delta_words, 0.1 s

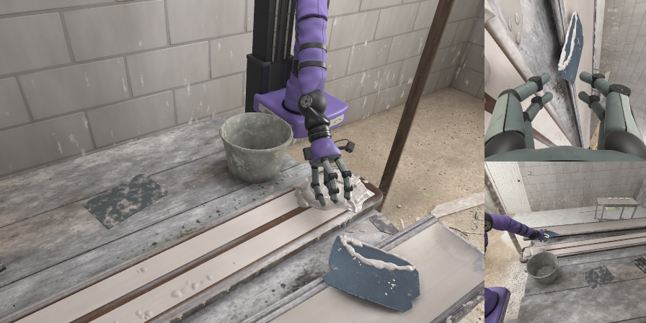R 247 613 690, 20 64 -75, 20 -77 -61, 45, tips 18 -30 146, 18 30 147, -18 30 147, -18 -30 147. Camera 752, 2 59 80, 100 -3 0

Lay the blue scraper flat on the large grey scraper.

R right 6 down 22 near 19 ccw 1 tipleft 1 open 1t500500500i500500500m500500500r500500500
